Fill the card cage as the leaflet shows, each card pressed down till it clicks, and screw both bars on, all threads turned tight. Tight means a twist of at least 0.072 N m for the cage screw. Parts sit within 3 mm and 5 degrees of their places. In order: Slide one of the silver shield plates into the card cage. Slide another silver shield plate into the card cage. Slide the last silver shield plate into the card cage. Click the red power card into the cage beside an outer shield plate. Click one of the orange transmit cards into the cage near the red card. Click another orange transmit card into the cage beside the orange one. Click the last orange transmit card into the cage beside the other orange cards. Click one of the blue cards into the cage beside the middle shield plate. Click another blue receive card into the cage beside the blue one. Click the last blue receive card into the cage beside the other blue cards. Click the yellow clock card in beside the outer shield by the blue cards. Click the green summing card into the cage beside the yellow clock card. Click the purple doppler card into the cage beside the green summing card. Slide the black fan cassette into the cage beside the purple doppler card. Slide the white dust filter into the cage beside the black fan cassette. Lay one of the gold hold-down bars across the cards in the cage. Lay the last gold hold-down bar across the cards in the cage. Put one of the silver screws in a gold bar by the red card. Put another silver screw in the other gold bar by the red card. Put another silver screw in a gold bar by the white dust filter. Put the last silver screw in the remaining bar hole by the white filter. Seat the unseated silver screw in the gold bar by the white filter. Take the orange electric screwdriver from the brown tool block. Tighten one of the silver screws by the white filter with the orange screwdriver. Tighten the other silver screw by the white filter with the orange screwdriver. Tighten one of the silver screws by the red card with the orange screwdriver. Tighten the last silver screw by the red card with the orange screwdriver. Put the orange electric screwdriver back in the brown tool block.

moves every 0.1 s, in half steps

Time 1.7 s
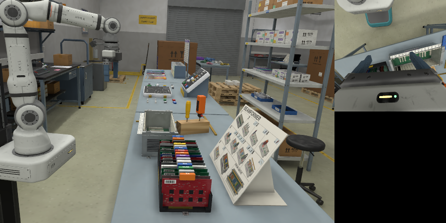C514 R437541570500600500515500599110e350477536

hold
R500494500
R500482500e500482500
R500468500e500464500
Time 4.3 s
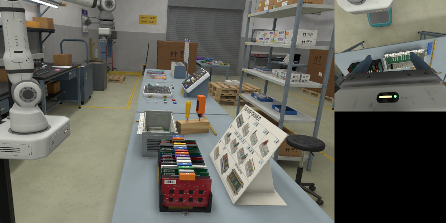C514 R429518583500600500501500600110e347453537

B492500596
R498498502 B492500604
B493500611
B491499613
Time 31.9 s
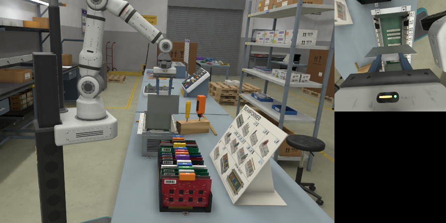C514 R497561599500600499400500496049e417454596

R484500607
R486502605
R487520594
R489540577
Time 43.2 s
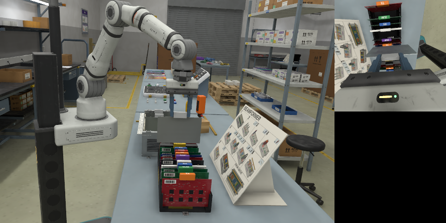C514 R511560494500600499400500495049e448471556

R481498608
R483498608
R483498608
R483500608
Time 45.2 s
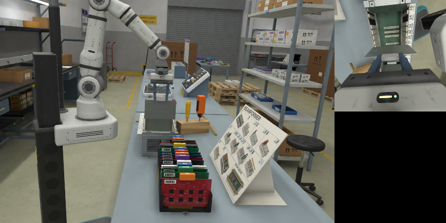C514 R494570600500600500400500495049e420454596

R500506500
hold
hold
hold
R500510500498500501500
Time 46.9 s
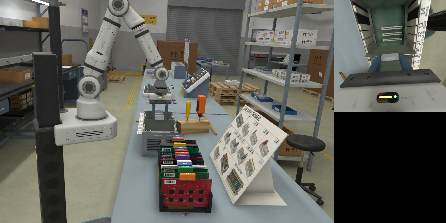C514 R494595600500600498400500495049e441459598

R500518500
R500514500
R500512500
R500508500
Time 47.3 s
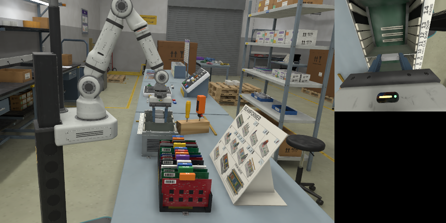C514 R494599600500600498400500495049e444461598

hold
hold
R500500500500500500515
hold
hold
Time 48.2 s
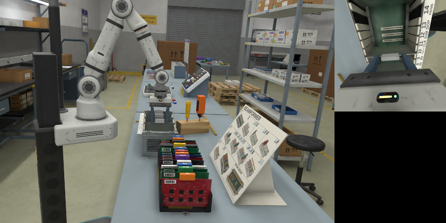C514 R494599600500600498400500495064e445461598

R500478500
R502458491
R504434476
R510434450
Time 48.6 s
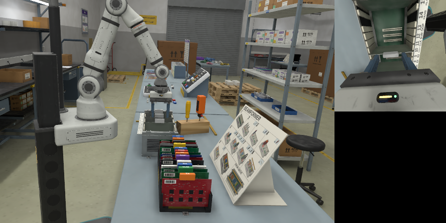C514 R494592599500600498400500495064e436458597

R519454421
R524478403
R524494395
R524500393
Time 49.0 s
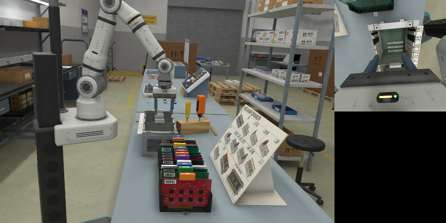C514 R499583578500600499400500495064e435457590

R524500393500500500500
R524502393
R524502393
R524500395
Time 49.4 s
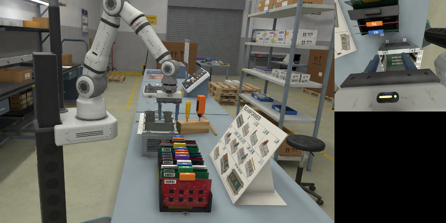C514 R504583555500600499400500495064e441460581

R526500392
R526502392500500500500
R524504393
R524508395
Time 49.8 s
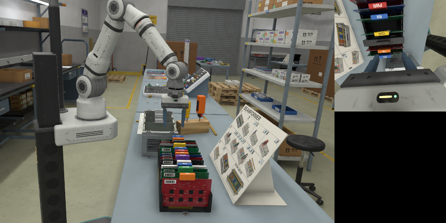C514 R509583531500600500400500495064e448465570

R524512395
R523520397
R521528406500502500500
R518530425
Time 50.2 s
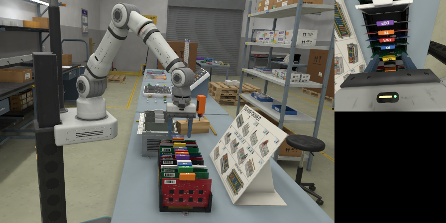C514 R514587509500600500400500496064e455474557

R512524451
R506514476
R502506491
hold
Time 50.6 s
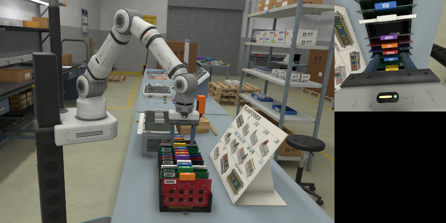C514 R516591502500600500400500496064e458479552

hold
R500500500
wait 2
R500508500
R500518500
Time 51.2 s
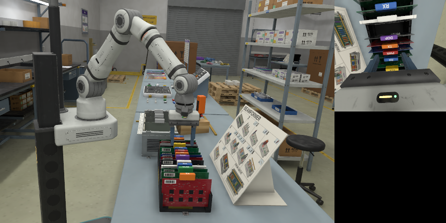C514 R516592502500600500400500496064e458479552

R500532500
R498538501
R500534500
R500522500
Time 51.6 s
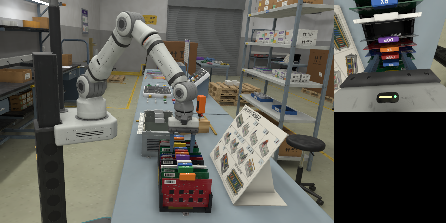C514 R516599502500600500400500496064e460482550

R500512500
hold
hold
R500498500500498500460
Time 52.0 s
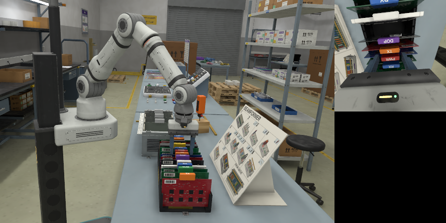C514 R516600502500600500400500496064e461483549

R500500500500498500460
R500500500500500500460
R498500501500500500460
R500498500500500500460
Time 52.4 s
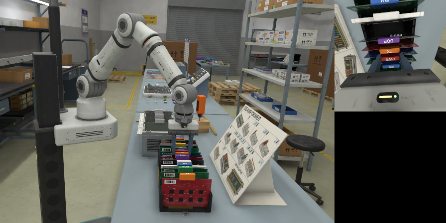C514 R516600502500600500400500495050e461483549

R500498500500500500490
R500496500500500500490
R500484500500500500490
R500468500
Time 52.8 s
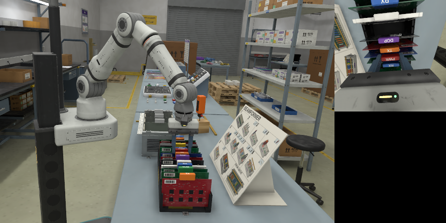C514 R516598502500600500400500495049e460482550

R500446500
R500428500
R500410500
R501402502
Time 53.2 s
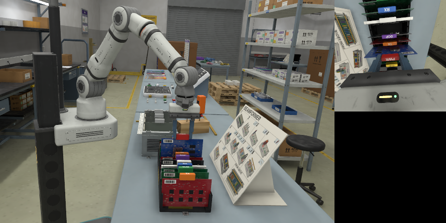C514 R516581502500600500400500495049e455476554

R498398509
R495400522
R491424554
R487452586
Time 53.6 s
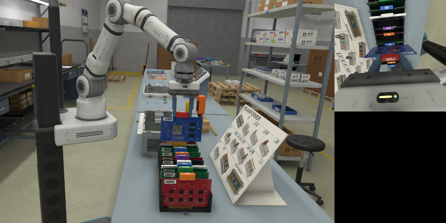C514 R515564508500600500400500495049e448468562

R483476603
R482490606
R482498606
R483500608
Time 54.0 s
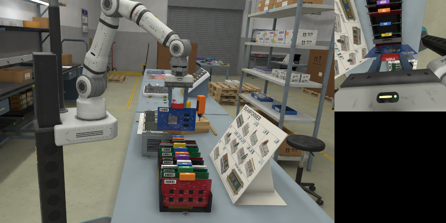C514 R511561534500600499400500495049e440461575

R483500610
R483500608
R482500606
R483498608
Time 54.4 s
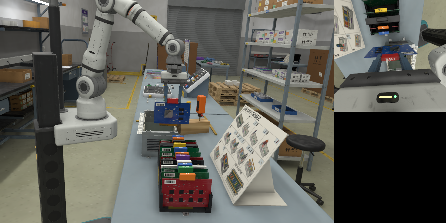C514 R507561555500600499400500495049e431457585

R484498607
R484500607
R483500608
R483500608
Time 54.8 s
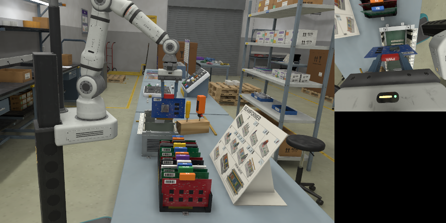C514 R503561581500600499400500495049e424455592

R484498607
R484498607
R484500607
R483500608
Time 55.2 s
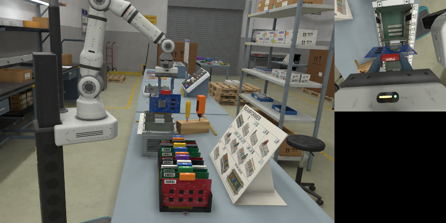C514 R499561605500600499400500495049e420454596

R484500607
R484498607
R485498609
R485500609
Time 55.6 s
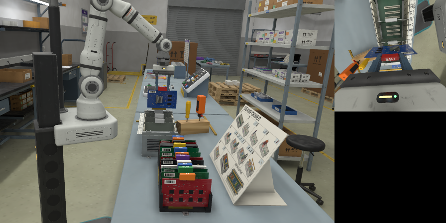C514 R496561626501600499400501495049e420454600

R485502609
R486504607
R487522594
R489540577
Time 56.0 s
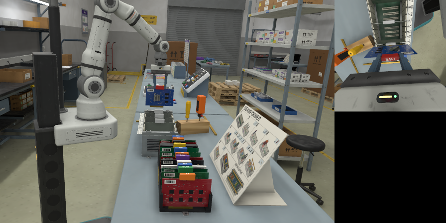C514 R492563648501600499400501495049e425455606

R496542547
R501532518
R501518502
hold
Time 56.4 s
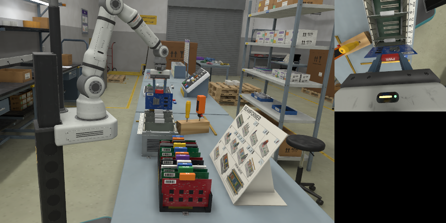C514 R492570654500600500400500495049e429457611

R500502500
hold
hold
hold
R500508500
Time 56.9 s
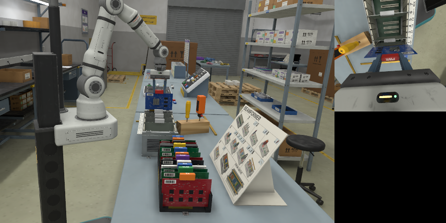C514 R492571654500600500400500495049e429457611

R499520498498500501500
R501524498
R500522500
R500522500
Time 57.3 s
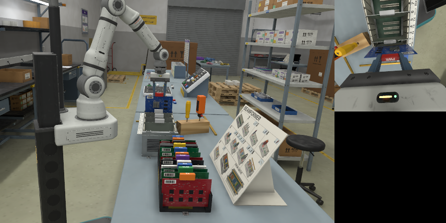C514 R492575654500600499400500495049e432458613

R500522500
R500528500
R500538500
R499552498
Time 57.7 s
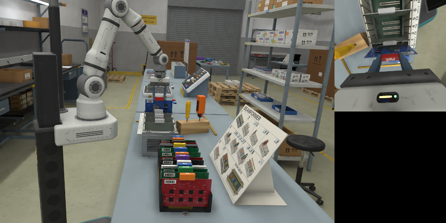C514 R492581654500600499400500495049e436460616

R499560498
R500556500
R500548500
R498536499499500498500
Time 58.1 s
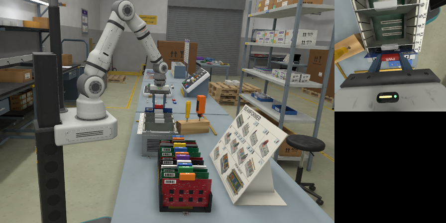C514 R492594654500600499400500495049e443463620

R500528500
R500522500
R500518500
R500520500
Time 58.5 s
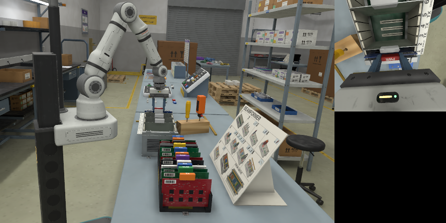C514 R492598654501600499400501495049e445465622

R500522500
hold
hold
R499508498
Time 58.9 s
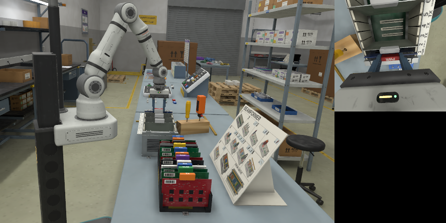C514 R492599654501600499400501495049e446465623

R499502498500500500515
R499500498
hold
R500500500
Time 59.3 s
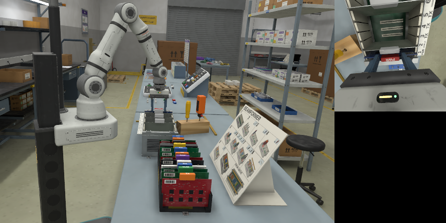C514 R492599654501600499400501495063e446465622

hold
hold
R500496500
R500486500
R499470498
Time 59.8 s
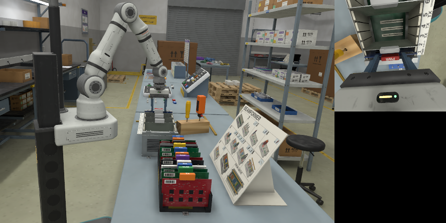C514 R492598654501600499400501495064e445465622

R502446485
R506430467
R511442439
R517464413
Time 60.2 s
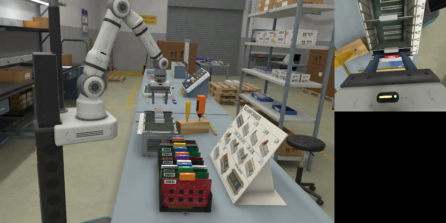C514 R493586649501600500400501495064e437459613

R519484400
R521496397
R520500396
R520500396
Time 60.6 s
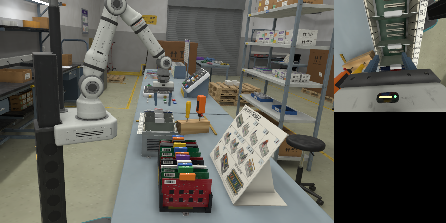C514 R498583624501600500400501495064e435458604

R520502396
R520502396
R520502396
R520502396
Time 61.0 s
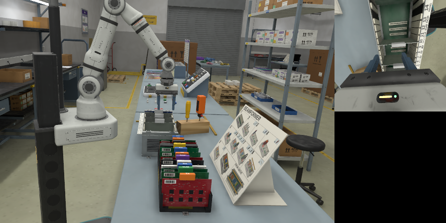C514 R502583604501600500400501495064e436458597

R520502396
R520500396
R522500393500500500500
R522502393
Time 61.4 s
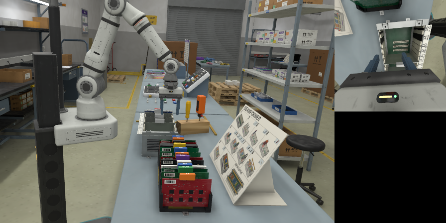C514 R506583581501600500400501495064e440459590

R522502395
R522504395498500501500
R520510396
R520518396
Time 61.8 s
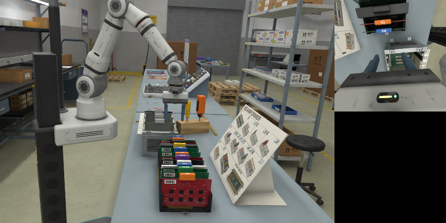C514 R511584555500600501400500495064e446462580

R520524404
R517530415
R514526441
R507518465
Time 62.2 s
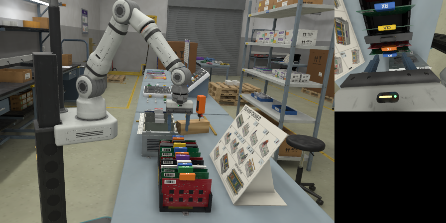C514 R514589537500600501400500495064e453468570

R504510484
R502504493
hold
R500500500
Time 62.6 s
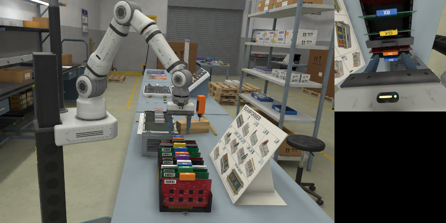C514 R515591535500600500400500495064e454469569

hold
hold
R500508500
R499520502
R499532502
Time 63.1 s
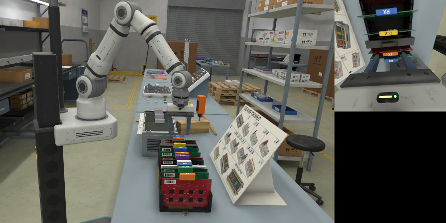C514 R515593535500600500400500495064e455470568

R499538502
R499534502
R500524500
R500510500
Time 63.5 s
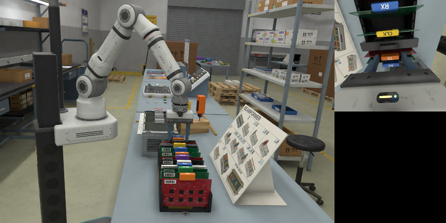C514 R514599536500600500400500495064e459473567

R500502500
R500500500500502500460
R500500500500502500460
R500500500500500500460
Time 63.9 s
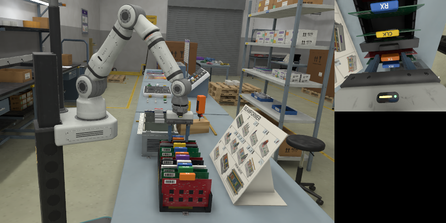C514 R515600536500600500400500496057e459473566

R500500500500500500460
R500500500500500500460
R500500500500500500490
R500496500500500500490
R500484500500500500490
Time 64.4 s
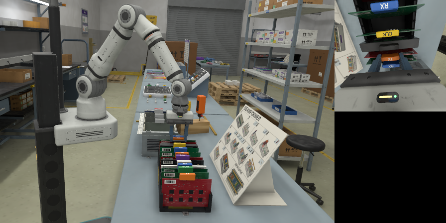C514 R515600536500600500400500496049e459473567

R500468500
R498444501
R500426500
R500410500
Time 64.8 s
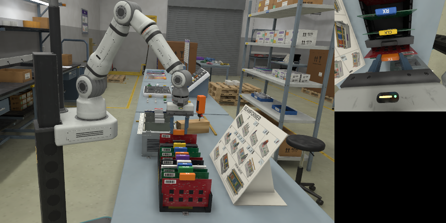C514 R515589536500600500400500496049e453468570

R501400502
R497394511
R494400524
R488426557
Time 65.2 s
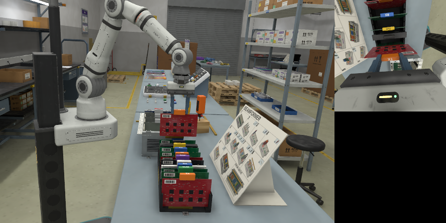C514 R514569537500600500400500496049e442462577

R483454587
R478478605
R476492607
R476500607
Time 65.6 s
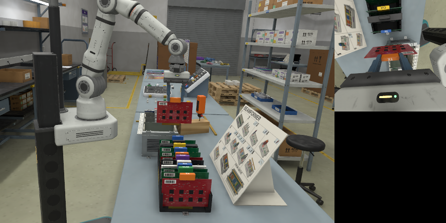C514 R510560559500600499400500496049e432457587

R477502609
R477500609
R477500609
R477500609
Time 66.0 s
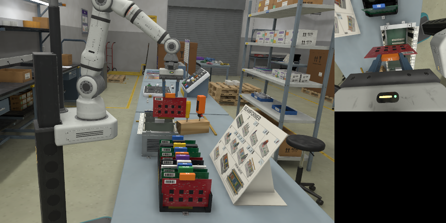C514 R505560583500600499400500496049e424455593

R477502609
R477502609
R479500609
R479500609
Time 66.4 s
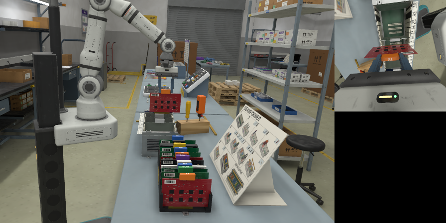C514 R500560607500600499400500496049e420454597

R477500609
R477502609
R478506607
R481524596
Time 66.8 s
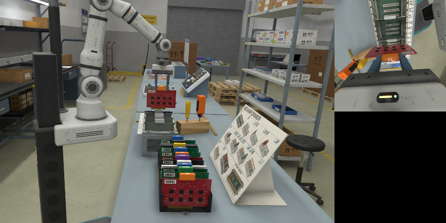C514 R494561631501600499400501496049e420454601

R485540578
R492542548
R497536519
R499522502
